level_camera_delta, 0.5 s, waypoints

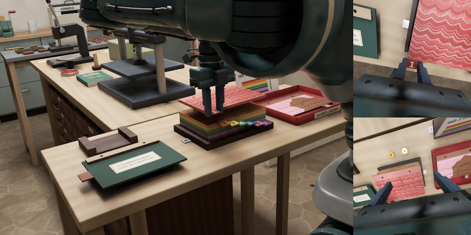R 136 215 1092, -1 100 2, 87 0 49, 110. L 74 314 879, 0 100 0, 87 0 50, 26. Base. Camera 423, -3 35 94, 100 8 0

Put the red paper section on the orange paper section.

R500500500 L500512501501500500474 B500500500
